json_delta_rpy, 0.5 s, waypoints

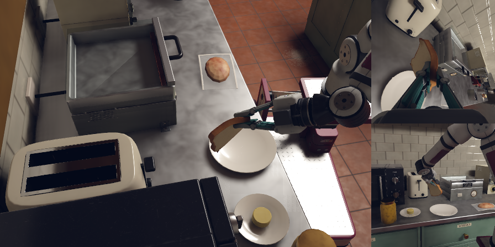R 516 -416 216, -32 -80 -51, -65 -20 73, 10. Camera 1100 -552 881, -65 0 -76, 0 100 -1

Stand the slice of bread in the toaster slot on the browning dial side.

{"arm": {"position": {"x": 40.4, "y": -148.2, "z": 109.1}, "rotation": {"roll": -5.1, "pitch": -23.7, "yaw": 2.0}}}
